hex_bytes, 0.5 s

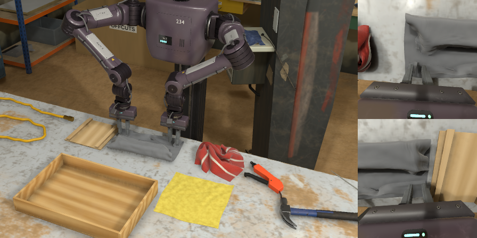R -206 1081 1638, 0 100 1, -97 0 23, 23. L 15 1083 1580, 0 100 1, -94 -1 33, 22. Base. Camera 1114, 2 53 85, 100 -3 0

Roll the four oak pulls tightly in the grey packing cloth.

7FE7FF8D180180D7F0C9F7FE7FD8BB800800800CDC800800800
